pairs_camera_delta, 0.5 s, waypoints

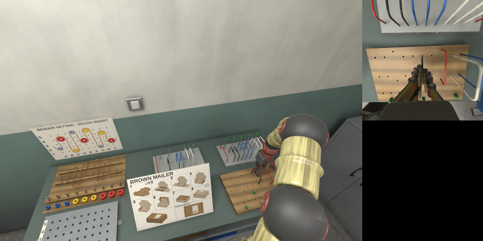R 469 314 1053, 0 75 66, 97 -17 19, 3. Base. Camera 1898, 0 -74 -67

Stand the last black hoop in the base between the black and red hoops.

position x=-9 y=-38 z=-32 grip=-3 | base forward=+0 left=+0 turn_left=+0.0
